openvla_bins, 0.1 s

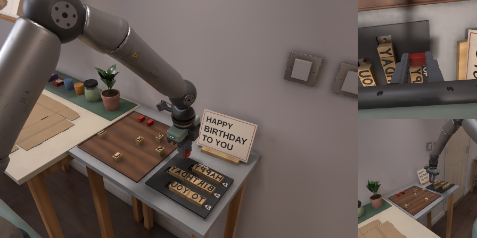R 20 104 882, 5 77 63, 58 -54 61, 25. Base. Camera 645, 2 -83 -56

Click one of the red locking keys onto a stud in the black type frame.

131 132 126 130 129 127 0 128 128 128
